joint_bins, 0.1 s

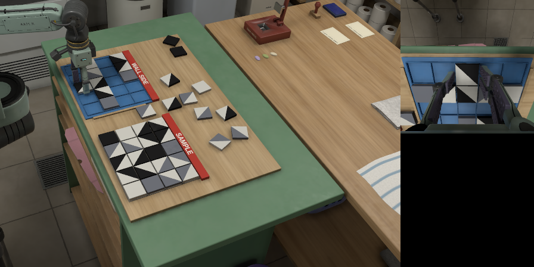R joints -108 98 74 130 -106 -97 -24, 489 237 41, 0 0 -100, 0 100 0, 53. Torso joints 618. Base. Camera 192 -1008 1081, 37 61 -70, 89 -45 8

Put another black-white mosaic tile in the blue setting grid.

128 128 128 128 128 128 128 132 128 128 128 128
